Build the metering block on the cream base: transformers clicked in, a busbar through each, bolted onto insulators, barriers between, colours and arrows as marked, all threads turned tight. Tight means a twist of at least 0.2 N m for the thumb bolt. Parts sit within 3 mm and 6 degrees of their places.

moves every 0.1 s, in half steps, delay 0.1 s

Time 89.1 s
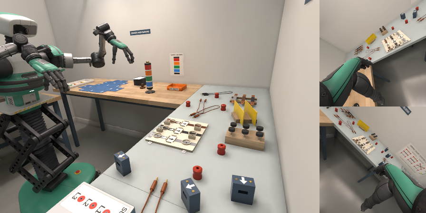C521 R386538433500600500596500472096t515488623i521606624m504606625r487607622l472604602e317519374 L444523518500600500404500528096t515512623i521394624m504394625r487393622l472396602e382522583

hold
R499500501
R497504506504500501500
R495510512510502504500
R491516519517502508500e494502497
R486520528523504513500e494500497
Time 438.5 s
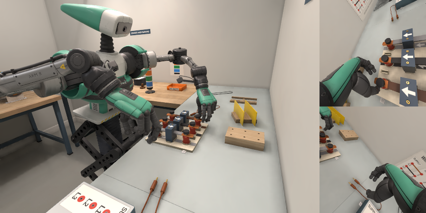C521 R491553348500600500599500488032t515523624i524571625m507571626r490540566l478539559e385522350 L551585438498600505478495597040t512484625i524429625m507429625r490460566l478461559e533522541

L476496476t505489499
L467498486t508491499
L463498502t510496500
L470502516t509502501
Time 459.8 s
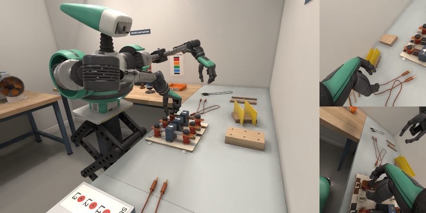C521 R514584459500600499570501572037t514520625i523572625m507572626r490540566l478539559e466514366 L566553495499600500432500574033t515477624i524429626m506429625r490460566l479461560e501522579

R501498501501420501500e506554500
R500498503501412501500e516588512
R499500501501398501500
R500500500501390501500
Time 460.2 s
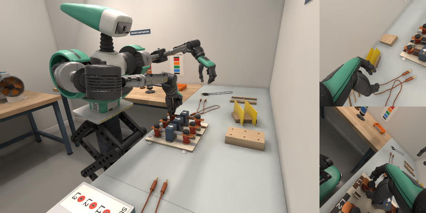C521 R515583459500600499520501598035t515522625i523572625m507572626r490540566l478539559e467523367 L566554495499600500432500574033t515477624i524429626m506429625r490460566l479461560e501522579

R501498501501386501500
R500498503500388503500e554512586
R500498503499388501500
R500498500499388499500
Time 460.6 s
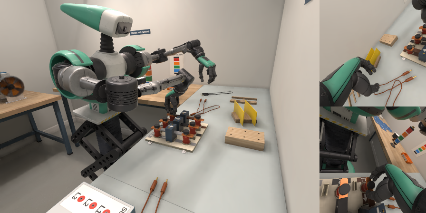C521 R515583459500600500446500584035t515522625i523572625m507572626r490540566l478539559e476532379 L566554495499600500432500574033t515477624i524429626m506429625r490460566l479461560e501522579

R500498500499388501500e539478597
R501498499497414500500
R501498499497458500500
hold
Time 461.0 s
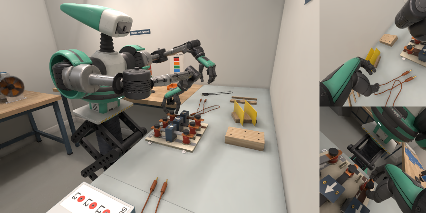C521 R515583459499600501404499526035t515522625i523572625m507572626r490540566l478539559e484529397 L566554495499600500432499574033t515477624i524429626m506429625r490460566l479461560e501522579

hold
R501500499499500499500
hold
R500500500499504499500
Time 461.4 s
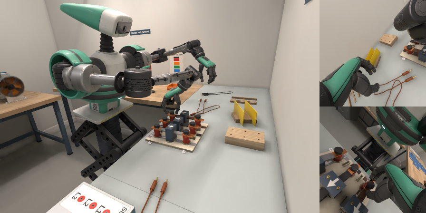C521 R515583459499600500402499522035t515522625i523572625m507572626r490540566l478539559e484529398 L566554495499600500432499574033t515477624i524429626m506429625r490460566l479461560e501522579

R499502499499520499500
R497504497500534497500e491500468
R487504502500526494500
R478502504498510490500
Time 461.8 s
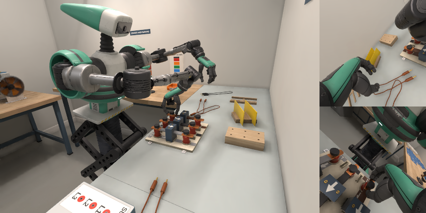C521 R515584459500600499406501534035t515522625i523572625m507572626r490540566l478539559e484530395 L566554495499600500432500574033t515477624i524429626m506429625r490460566l479461560e501522579

R474500499
R474500490
R470500492500500500500t500506499
R467498500t501508499
